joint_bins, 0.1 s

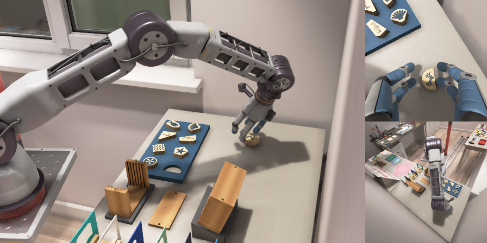R joints -23 63 59 24 71 -36, 900 358 50, -31 28 -91, 66 75 1, 45, tips 19 -30 147, 18 30 147, -18 30 147, -18 -30 147. Torso joints 360. Base. Camera 847 -755 785, -11 84 -53, 99 9 -6

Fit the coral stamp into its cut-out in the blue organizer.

128 129 126 128 130 129 90 128 128 128 128 128 128 128 128 128 128 128 128 128 128 128 128
